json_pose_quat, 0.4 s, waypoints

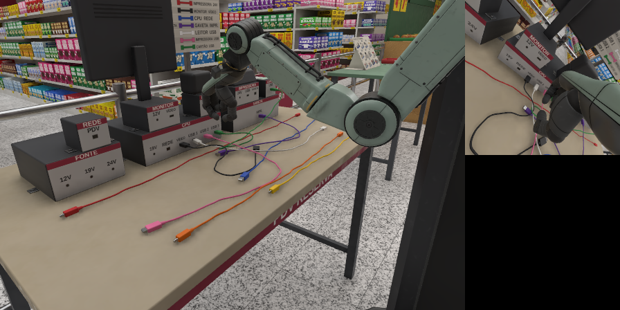R 110 -613 124, -18 4 -98, -13 -99 -1, 8, tips 22 37 128, 24 77 131, 8 52 89, -13 49 80. Base. Camera 760 -28 365, -71 -60 -37, -64 77 -3
{"arm": {"position": [0.110, -0.613, 0.124], "rotation": [0.013, -0.994, 0.064, 0.092], "gripper": 0.008, "thumb": [0.022, 0.037, 0.128], "index": [0.024, 0.077, 0.131], "middle": [0.008, 0.052, 0.089], "ring": [-0.013, 0.049, 0.080]}, "base": [0.000, 0.000, 0.000]}

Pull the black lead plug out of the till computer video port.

{"arm": {"position": [0.104, -0.627, 0.103], "rotation": [0.014, -0.964, 0.266, 0.003], "thumb": [0.022, 0.036, 0.129], "index": [0.024, 0.076, 0.131], "ring": [-0.013, 0.049, 0.079]}}
